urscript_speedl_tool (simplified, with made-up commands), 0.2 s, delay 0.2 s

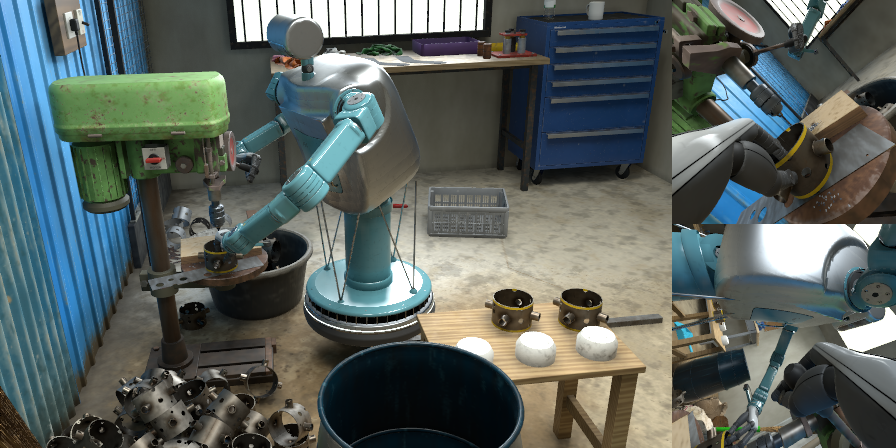R -317 689 2092, -2 51 -86, 60 -68 -42, 0, tips 10 48 121, 18 44 123, 5 52 128. L -374 838 1789, -25 90 37, 49 44 -75, 0, tips 14 -38 124, 22 -51 125, 4 -56 125. Base. Camera 897, -1 38 92, 100 4 0

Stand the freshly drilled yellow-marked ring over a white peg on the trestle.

right: speedl(in_tool([0.000, 0.000, 0.000, 0.00, 0.00, 0.00]), a=5)
right: rq_move(255)
right: set_thumb([0.000, 0.000, 0.000])
right: set_index([0.000, 0.000, 0.000])
right: set_middle([0.000, 0.000, 0.000])
left: speedl(in_tool([0.048, 0.004, -0.017, 0.02, -0.53, -0.99]), a=5)
left: rq_move(255)
left: set_thumb([0.000, 0.000, 0.000])
left: set_index([0.000, 0.000, 0.000])
left: set_middle([0.000, 0.000, 0.000])
set_base([0.000, 0.000, 0.00])
